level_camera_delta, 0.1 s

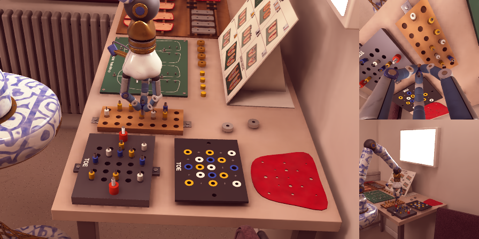R -61 608 909, 0 100 1, 91 -1 41, 7, tips 0 -12 146, 10 5 146, -10 6 147. Base. Camera 702, 3 58 81, 100 -4 0

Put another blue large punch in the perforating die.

R485499447499504501493t500507497i488494494m512494494 B500500500
